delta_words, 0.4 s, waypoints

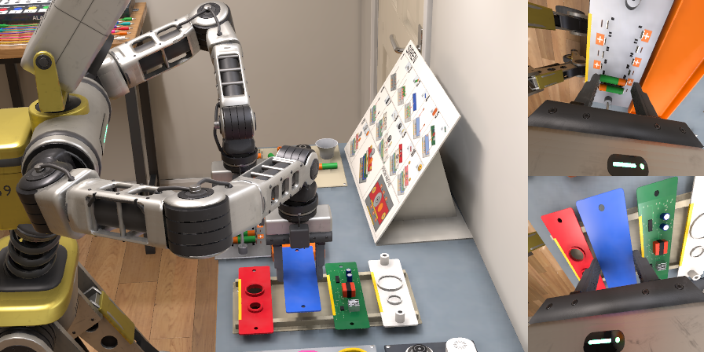R 22 854 1244, 0 100 0, 100 0 3, 57. L -80 871 1460, 0 100 0, 100 0 3, 57. Base. Camera 912, -2 47 88, 100 5 0

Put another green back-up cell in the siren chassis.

R right 0 close 6 L right 87 up 7 away 135 ccw 1 B500500500
